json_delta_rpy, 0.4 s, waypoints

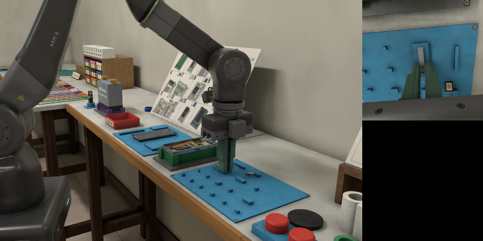R 549 -53 20, 0 0 -100, 92 39 0, 7. Camera 340 -779 333, 14 95 -27, 99 -14 0

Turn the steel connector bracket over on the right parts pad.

{"arm": {"position": {"x": -0.3, "y": 0.1, "z": 0.1}, "rotation": {"roll": 0.0, "pitch": 0.1, "yaw": -0.3}, "grip": 0.11}}
